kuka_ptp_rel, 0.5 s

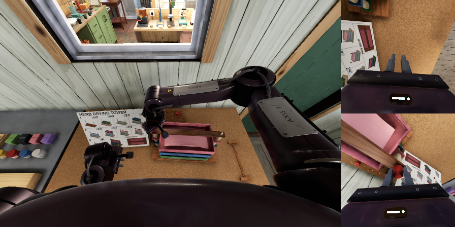R joints 88 3 -105 93 -66 -13 136, 426 96 275, 17 15 -97, -66 75 0, 27. L joints -42 1 1 141 14 -95 75, 256 250 231, 6 0 -100, -100 1 -6, 16. Torso joints 942. Base. Head 0 54. Camera 128 2 843, 58 0 -82, 0 -100 0

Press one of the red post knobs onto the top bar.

R: PTP_REL {A1 -0.90, A2 -0.25, A3 -0.67, A4 -0.81, A5 0.81, A6 -0.57, A7 -0.65}
R: GRIP(0.0)
L: PTP_REL {A1 0.31, A2 -0.04, A3 0.09, A4 -0.15, A5 0.00, A6 -0.23, A7 -0.09}
